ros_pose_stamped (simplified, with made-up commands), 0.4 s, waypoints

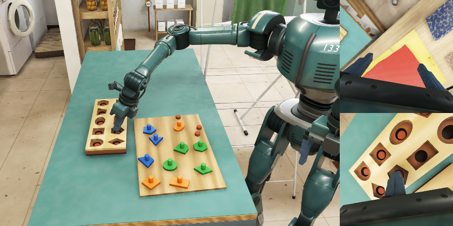R 573 -460 47, 27 -27 -93, -91 -38 -16, 0. L 480 254 239, 0 0 -100, 0 100 0, 110. Base. Camera 1133 421 755, -58 -62 -53, -73 69 0
right_pose: {position: {x: 0.5731, y: -0.4597, z: 0.0470}, orientation: {x: 0.808, y: -0.558, z: 0.189, w: 0.034}}
right_gripper: {position: 0.0000}
left_pose: {position: {x: 0.4798, y: 0.2536, z: 0.2394}, orientation: {x: 0.001, y: -1.000, z: 0.000, w: 0.000}}
left_gripper: {position: 0.1100}
base: {forward: 0.0000, left: 0.0000, turn_left: 0.000}

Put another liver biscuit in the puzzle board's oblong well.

right_pose: {position: {x: 0.5724, y: -0.4594, z: 0.0551}, orientation: {x: 0.818, y: -0.548, z: 0.146, w: 0.101}}
right_gripper: {position: 0.0300}
left_pose: {position: {x: 0.4795, y: 0.2539, z: 0.2396}, orientation: {x: 0.001, y: -1.000, z: 0.000, w: 0.000}}
